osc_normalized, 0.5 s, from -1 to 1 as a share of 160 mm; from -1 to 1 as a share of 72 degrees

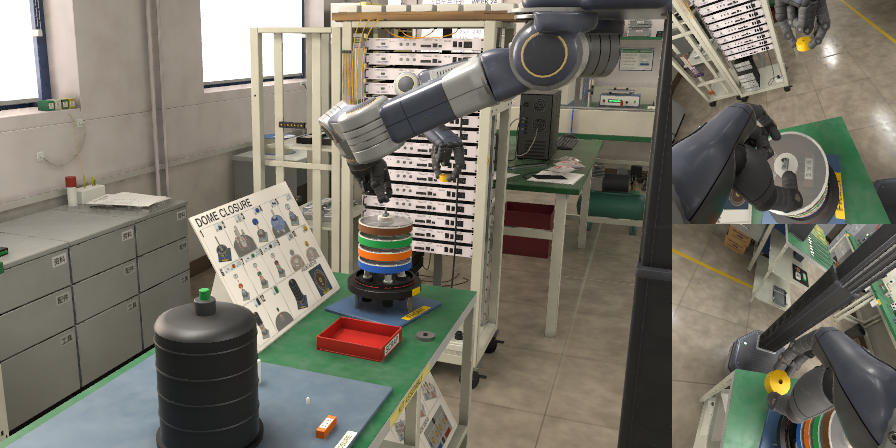R 411 -365 287, 0 0 -100, -95 32 0, 24, tips 15 25 124, 23 64 125, 6 63 126, -10 42 56, -22 42 51. L 471 -139 257, -37 -8 -93, -24 97 1, 27, tips 16 -18 106, 16 -76 108, 6 -43 74, -10 -40 66, -22 -40 59. Base. Camera -111 1341 611, 42 -87 -25, -90 -44 0

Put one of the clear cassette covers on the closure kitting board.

[-0.003, 0.003, 0.002, 0.000, 0.000, 0.000, 0.82, -0.009, -0.001, 0.001, 0.000, 0.000, 0.000, 0.000, 0.000, 0.000, 0.000, 0.000, 0.000, 0.000, 0.000, 0.000, 0.023, -0.019, -0.256, -0.004, 0.007, -0.016, 0.44, 0.000, 0.000, 0.000, 0.000, 0.000, 0.000, 0.000, 0.000, 0.000, 0.000, 0.000, 0.000, 0.000, 0.000, 0.000, 0.000, 0.000, 0.000]
